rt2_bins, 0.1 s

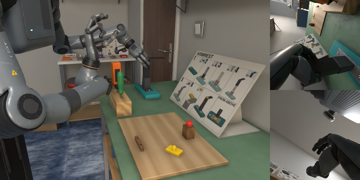R 343 75 396, 79 21 57, -55 -15 82, 50, tips 17 13 124, 26 79 125, 6 80 125, -13 40 67. L 514 469 176, 65 14 -75, -21 98 0, 41, tips 16 -22 123, 26 -79 125, 6 -79 125, -14 -43 57. Camera 405 -678 400, 4 95 -32, 100 -4 -1

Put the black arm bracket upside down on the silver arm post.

0 128 128 128 128 128 128 123 128 128 128 128 128 128 128 128 128 128 128 128 128 128 128 128 128 128 149 128 134 129 128 124 128 128 125 128 128 128 128
